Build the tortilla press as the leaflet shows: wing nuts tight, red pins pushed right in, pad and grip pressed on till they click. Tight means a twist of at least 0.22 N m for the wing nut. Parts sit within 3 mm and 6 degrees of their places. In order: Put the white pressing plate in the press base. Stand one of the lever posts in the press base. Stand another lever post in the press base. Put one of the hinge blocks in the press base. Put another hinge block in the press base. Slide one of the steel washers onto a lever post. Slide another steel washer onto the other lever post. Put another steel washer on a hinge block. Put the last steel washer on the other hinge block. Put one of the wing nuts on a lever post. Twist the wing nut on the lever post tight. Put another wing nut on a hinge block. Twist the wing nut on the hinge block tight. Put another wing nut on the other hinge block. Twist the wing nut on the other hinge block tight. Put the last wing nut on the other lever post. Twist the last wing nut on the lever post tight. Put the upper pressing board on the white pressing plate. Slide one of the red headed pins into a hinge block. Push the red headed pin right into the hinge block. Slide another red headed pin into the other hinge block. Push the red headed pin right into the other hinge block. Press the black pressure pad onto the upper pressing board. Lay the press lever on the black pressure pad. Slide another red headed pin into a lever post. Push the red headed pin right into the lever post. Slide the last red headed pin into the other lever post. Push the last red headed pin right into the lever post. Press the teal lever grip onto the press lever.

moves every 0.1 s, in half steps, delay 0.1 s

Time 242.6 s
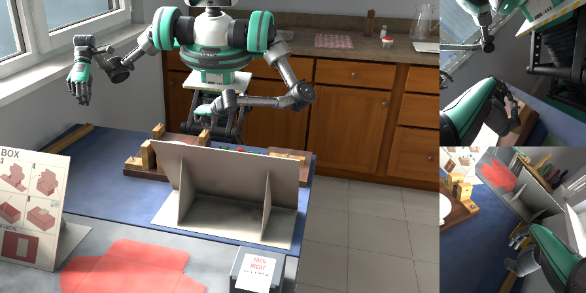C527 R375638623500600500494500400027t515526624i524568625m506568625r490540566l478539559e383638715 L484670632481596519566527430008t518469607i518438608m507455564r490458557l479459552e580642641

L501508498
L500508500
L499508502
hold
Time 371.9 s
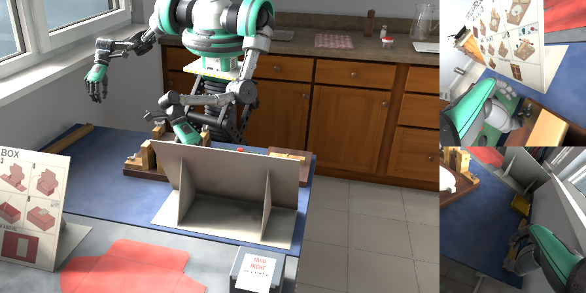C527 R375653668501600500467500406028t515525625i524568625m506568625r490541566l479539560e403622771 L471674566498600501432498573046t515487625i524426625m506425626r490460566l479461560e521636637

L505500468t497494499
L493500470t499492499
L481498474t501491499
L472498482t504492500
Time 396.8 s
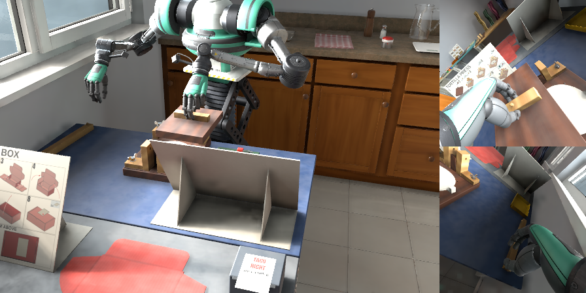C527 R375653667500600500467500406028t515525625i524568625m506568625r490541566l479539560e403622771 L468640601498600498529502596020t514470624i524436626m506435625r490458556l478458551e560610613

L411510562e395534497
L434544549t506465485i496520492m500517492r500499499e431532510
L459566532497500501500e467530516
L484572516e495526515
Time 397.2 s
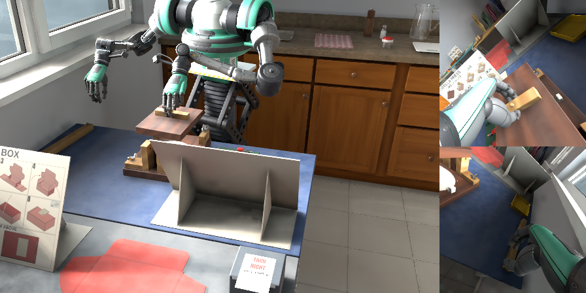C527 R375653667501600500467500406028t515525625i524568625m506568625r490541566l479539560e403622771 L453649611498600498529503596020t515470624i523436626m507435625r490457556l478458551e543617614

L498562506e509520511
L502538501e510510508
L502518501e507504505
Le504500501
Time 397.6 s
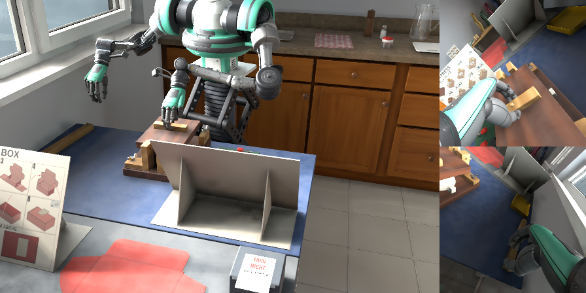C527 R375653667500600500467500406028t515525625i524568625m506568625r490541566l479539560e403622771 L452659612498600498529503596020t515470624i523436626m507435625r490457556l478458551e544620616

hold
hold
hold
hold
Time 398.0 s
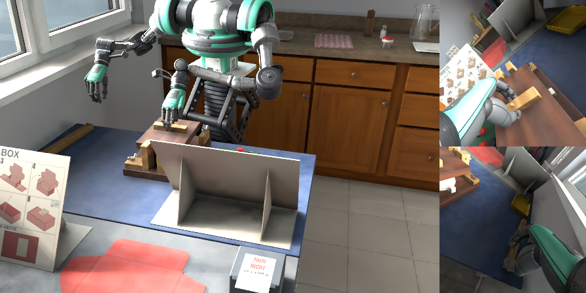C527 R375653667501600500467500406028t515525625i524568625m506568625r490541566l479539560e403622771 L452659612498600498529503596020t515470624i523436626m507435625r490457556l478458551e544620616

L499498502497502497500
L497502503494506492500
L497504503493506491500
L497504503493506491500
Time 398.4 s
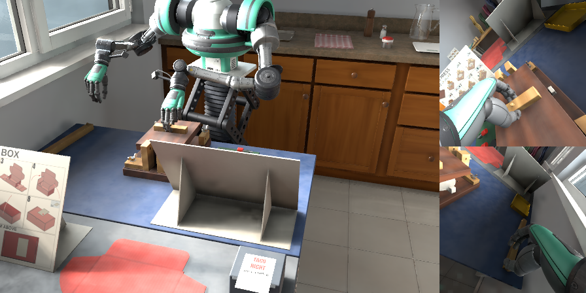C527 R375653667501600500467500406028t515525625i524568625m506568625r490541566l479539560e403622771 L452660612502600495532504595020t515470624i523436626m507435625r490457556l478458551e543620616

L499508502
L499508502
L499506502498496499500
L499502502497494501500
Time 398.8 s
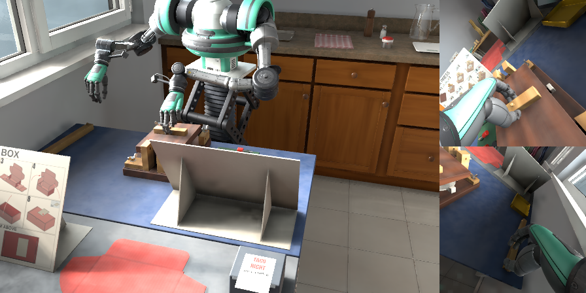C527 R375653667501600500467500406028t515525625i524568625m506568625r490541566l479539560e403622771 L452663612505600493533505594020t516470624i523436626m507435625r490457556l478458551e541621617

L499500502499492502500
L500500500500492500500
L500504500500494500500
L500512500
